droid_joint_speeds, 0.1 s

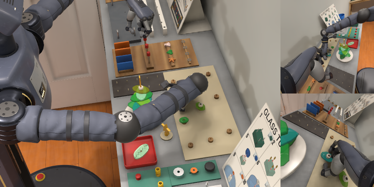R joints 81 7 -89 48 119 -68 -54, 592 50 826, -17 0 -98, 0 100 0, 29, tips 16 17 107, 16 77 107, 6 43 74, -10 40 66, -21 39 60. L joints 89 63 -65 111 111 -73 14, 460 179 1057, -22 -26 -94, -74 67 -1, 15, tips 17 -26 106, 17 -68 108, 6 -44 74, -10 -41 66, -21 -39 59. Torso joints 603. Camera 459 -1107 2012, -1 72 -69, 99 -7 -8

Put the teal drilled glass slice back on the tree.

[0.00, 0.00, 0.00, 0.00, 0.00, 0.00, 0.00, 0.86, 0.000, 0.040, 0.000, 0.000, -0.040, 0.000, 0.000, 0.000, 0.000, 0.000, 0.000, 0.000, 0.000, 0.000, 0.000, 0.00, 0.00, 0.00, 0.00, 0.00, 0.00, 0.00, 0.84, 0.000, 0.000, 0.000, 0.000, 0.000, 0.000, 0.000, 0.000, 0.000, 0.000, 0.000, 0.000, 0.000, 0.000, 0.000, 0.000]
